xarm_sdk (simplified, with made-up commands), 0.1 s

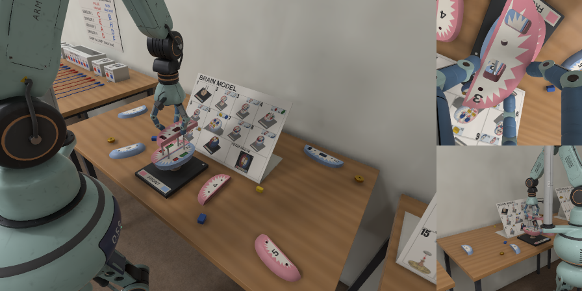R 238 296 191, 1 -1 -100, -67 74 -1, 61, tips 0 -47 147, 28 16 146, -31 18 146. Base. Camera 273 -392 598, 14 80 -58, 99 -14 4
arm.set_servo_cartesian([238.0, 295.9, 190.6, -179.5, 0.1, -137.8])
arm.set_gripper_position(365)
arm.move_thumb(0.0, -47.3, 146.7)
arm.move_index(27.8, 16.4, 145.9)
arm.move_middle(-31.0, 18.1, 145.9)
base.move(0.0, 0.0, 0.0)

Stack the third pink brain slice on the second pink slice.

arm.set_servo_cartesian([216.4, 318.9, 185.6, -180.0, 0.1, -137.3])
arm.set_gripper_position(274)
arm.move_thumb(0.0, -31.5, 144.4)
arm.move_index(24.5, 7.1, 143.8)
arm.move_middle(-25.8, 7.1, 143.1)
base.move(0.0, 0.1, 0.0)
